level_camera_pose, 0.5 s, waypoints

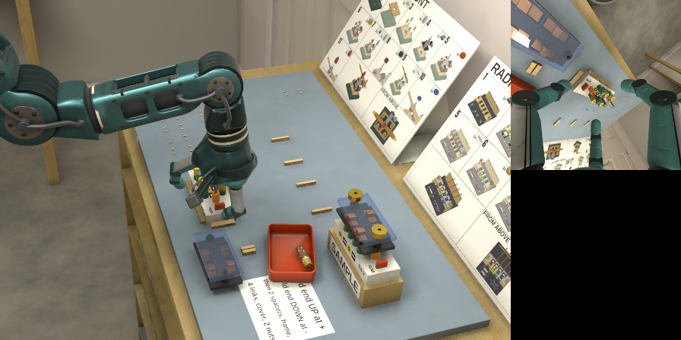R -54 785 987, -21 86 46, -48 -50 72, 87, tips 0 -52 153, 45 26 153, -45 26 153. Base. Camera 1737, 1 61 80, 100 -2 0
R486696497479586546452450572087t500500500i500500500m500500500 B500500500

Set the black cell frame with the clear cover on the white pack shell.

R492703476495599509429490570088
